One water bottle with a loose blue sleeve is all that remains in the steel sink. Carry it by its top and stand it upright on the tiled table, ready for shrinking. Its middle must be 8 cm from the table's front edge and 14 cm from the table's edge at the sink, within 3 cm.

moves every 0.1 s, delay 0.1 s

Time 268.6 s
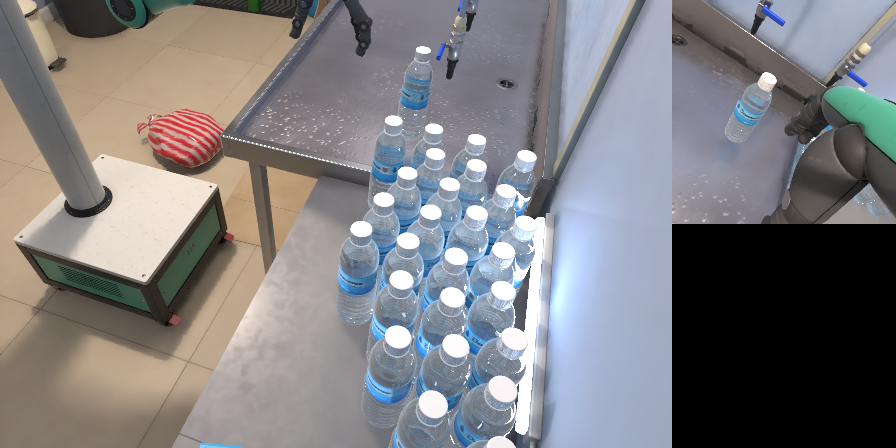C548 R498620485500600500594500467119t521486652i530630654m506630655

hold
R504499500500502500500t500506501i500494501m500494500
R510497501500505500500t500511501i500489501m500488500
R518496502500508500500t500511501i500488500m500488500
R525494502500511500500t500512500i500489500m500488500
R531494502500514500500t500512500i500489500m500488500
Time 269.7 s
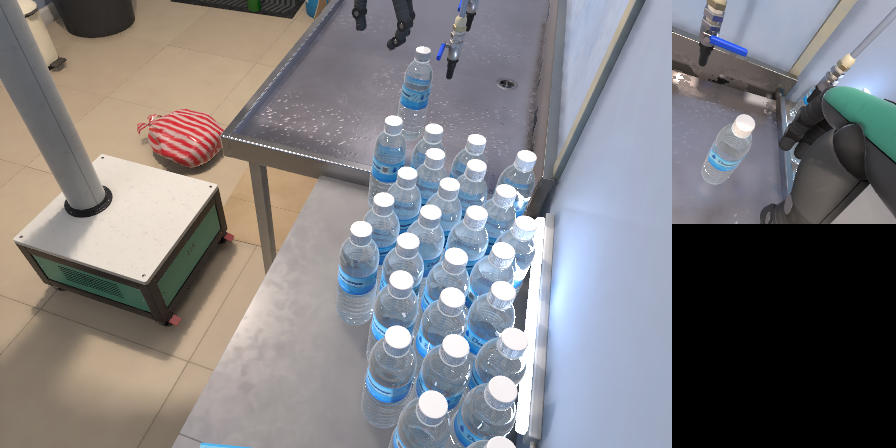C548 R526617487499600501572501430070t522513653i530604655m506604655

R537500502499516499500t500502500
R533501502499514499500t500507500i500494500m500497500
R527502502499512498500t500499500i500501500m500499500
R522502502499510498500i500501500
R517503501499508499500i500503500
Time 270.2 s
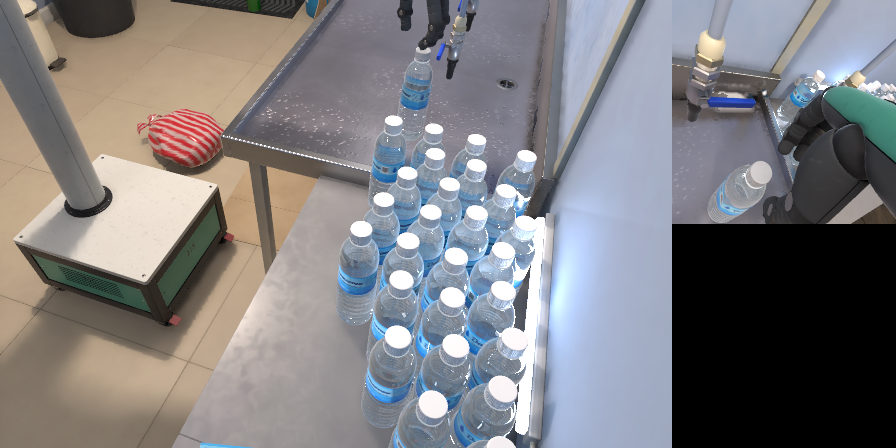C548 R544618488499600500550501413057t522521653i530597654m506599654

R512502501500505499500
R506501501500503499500
R502501500
hold
hold
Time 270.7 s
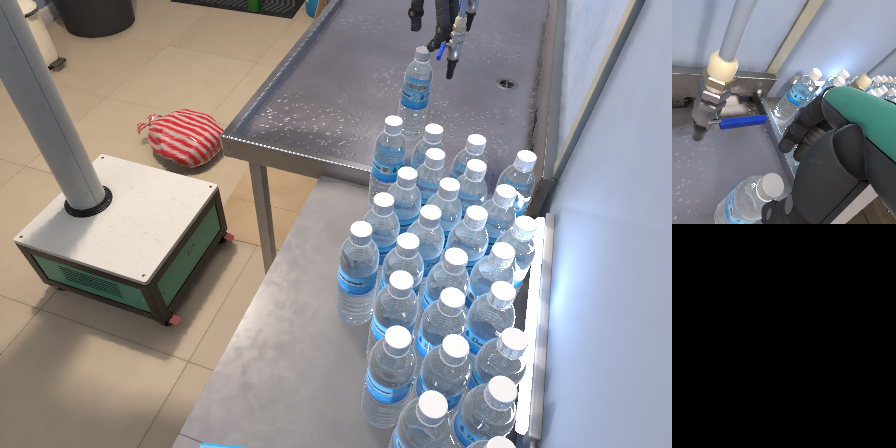C548 R548619488500600500543500410062t522517653i530599654m506599654

R500501500t500501500
R500506499t500506500i500495500m500495500
R500512499
R500514500i500495500m500495500
R500513500t500504500i500495500m500495500
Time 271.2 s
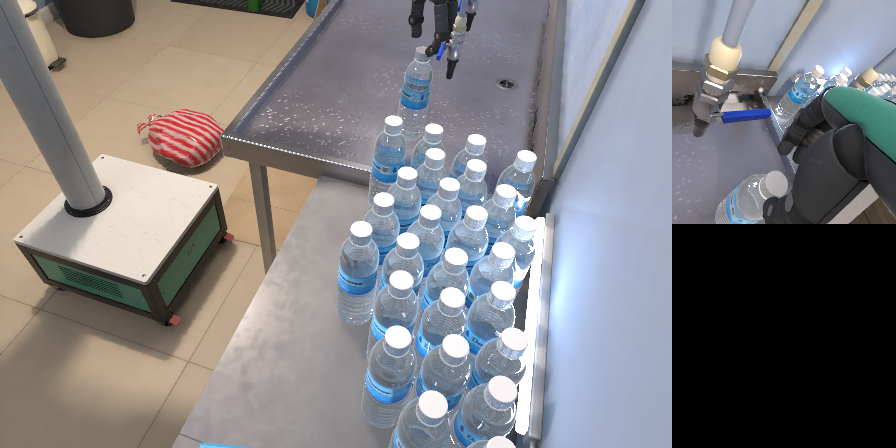C548 R548622488500600500543500410052t522522653i530595654m506595654

R500511500i500495500m500495500
R500509500t500503500i500495500m500495500
R500507500t500504500i500495500m500495500
R500505500i500495500m500495500
R500502500t499504500i500495500m500495500
